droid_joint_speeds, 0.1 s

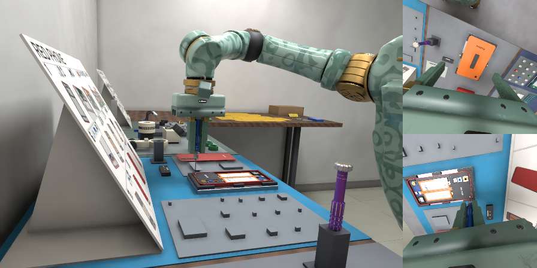R joints 137 52 -123 101 -103 93 -73, 559 -306 77, 0 0 -100, 100 -5 0, 13. L joints 138 44 -95 97 159 -129 101, 535 224 234, 0 0 -100, 0 100 0, 110. Torso joints 143. Base. Camera 807 268 221, -40 -90 -18, -91 40 5

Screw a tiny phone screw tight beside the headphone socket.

[0.04, 0.00, -0.05, 0.02, 0.04, -0.03, -1.41, 1.00, 0.01, 0.01, 0.00, 0.01, 0.00, 0.00, 0.01, 0.00, 0.000, 0.000, 0.000, 0.00]
